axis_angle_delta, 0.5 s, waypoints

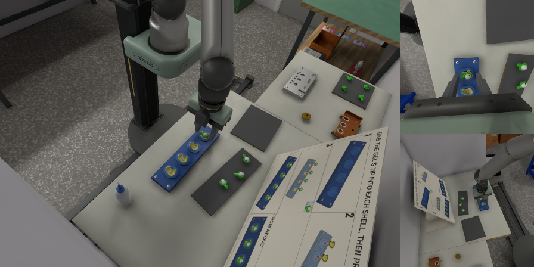R 404 -266 41, 0 0 -100, 100 4 0, 41. Base. Camera 601 -662 636, -28 52 -81, 80 59 10

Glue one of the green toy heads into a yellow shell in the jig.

position: 0.2 0.0 0.4; rotation: 0.28 0.92 -0.28 0.1; gripper: 0.1
